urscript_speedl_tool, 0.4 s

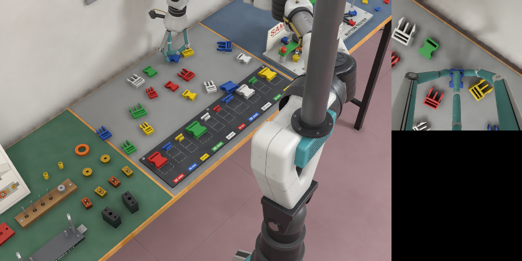R -103 1333 1499, -12 99 2, 66 6 75, 29, tips 0 -23 200, 19 13 200, 14 -8 183. Camera 1362, -1 76 65, 100 1 0

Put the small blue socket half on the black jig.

speedl(in_tool([-0.150, -0.162, -0.032, -0.03, 0.03, 0.28]), a=5)
rq_move(235)
set_thumb([0.000, 0.000, 0.000])
set_index([0.000, 0.000, 0.000])
set_middle([0.000, 0.000, 0.000])
